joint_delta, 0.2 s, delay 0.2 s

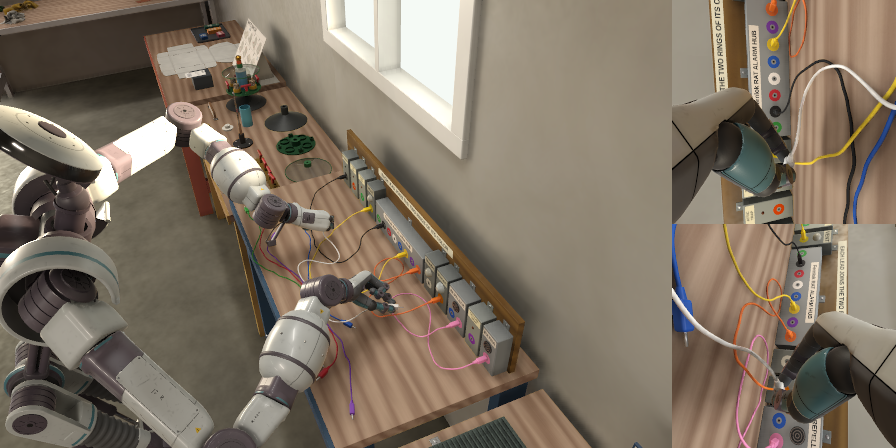R joints 64 46 -47 110 24 -51 -22, 821 -213 85, 69 -36 -62, 48 88 3, 0, tips 22 45 153, 24 72 155, 9 55 79. L joints 114 46 -112 114 14 -72 41, 783 224 78, 46 63 -62, -82 57 -2, 0, tips 21 -46 153, 24 -73 156, 9 -56 78. Torso joints 462. Base. Camera 375 -1187 1194, 24 76 -61, 93 -35 -7

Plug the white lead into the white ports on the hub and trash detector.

R556494453441627584381500t503514495i503485494m500500501 L512492488462478686436500t503484495i502516495m500500500 B500500500
